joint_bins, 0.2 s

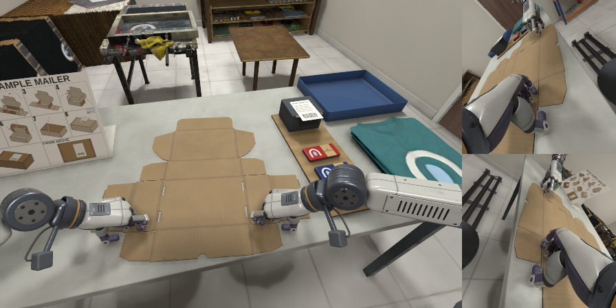R joints 40 73 -68 129 75 -38 -19, 373 -178 -2, 3 8 -100, 38 92 8, 26, tips 16 19 106, 16 76 108, 6 44 75, -10 40 66, -22 39 60. L joints 46 65 -66 115 94 -48 -43, 428 183 -2, 2 -8 -100, -20 98 -8, 26, tips 16 -18 107, 16 -75 108, 6 -44 75, -10 -40 66, -21 -39 59. Torso joints 640. Base. Head -12 46. Camera 128 -17 552, 68 -14 -72, -21 -98 0

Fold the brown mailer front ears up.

128 125 128 128 124 127 132 68 128 128 128 128 128 128 128 128 128 128 128 128 128 128 128 128 126 127 130 123 128 134 70 128 128 128 128 128 128 128 128 128 128 128 128 128 128 128 128 128 128 128 128 128
